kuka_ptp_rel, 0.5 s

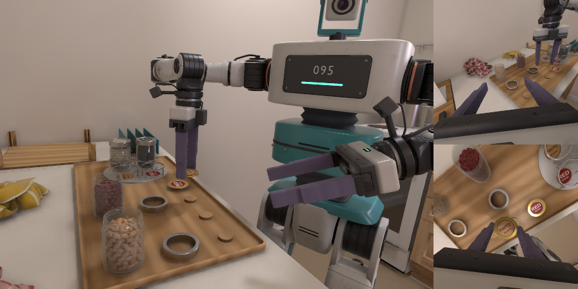R joints 86 64 -85 128 -90 92 -50, 355 -248 108, 0 1 -100, -91 -40 -1, 65. L joints 92 64 -116 133 -3 -11 81, 435 41 174, 47 -81 -34, -86 -50 0, 104. Torso joints 388. Base. Camera 854 227 348, -77 -59 -24, -62 79 6

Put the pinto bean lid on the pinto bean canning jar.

R: PTP_REL {A1 4.73, A2 -15.76, A3 1.15, A4 -22.86, A5 2.82, A6 4.17, A7 -13.53}
R: GRIP(55.1)
L: PTP_REL {A1 -0.34, A2 0.01, A3 0.18, A4 -0.03, A5 -0.21, A6 -0.03, A7 0.02}
SET_torso({t1 0.9})
